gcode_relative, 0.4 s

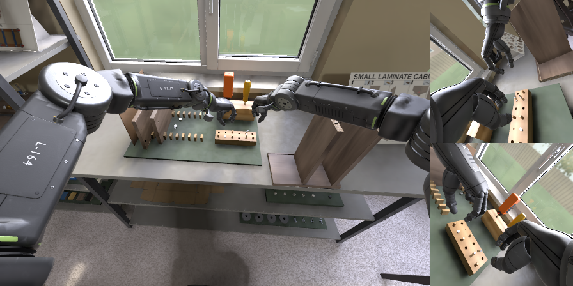R 675 -118 919, 10 3 -99, 93 34 10, 20, tips 13 23 104, 20 56 105, 5 56 106, -8 34 56, -18 33 50. L 664 -5 901, 12 -17 -98, -56 80 -20, 19, tips 13 -23 105, 20 -56 106, 5 -56 105, -8 -34 56, -18 -32 50. Base. Head 4 47. Camera 135 5 1349, 68 5 -73, 7 -100 0

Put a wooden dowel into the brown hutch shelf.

T1 G91 G1 X5.1 Y-1.3 Z-21.5 A-0.5 B1.5 C0.0 S20.5
T2 G91 G1 X8.0 Y-11.0 Z7.7 A-2.8 B-2.6 C1.1 S19.9
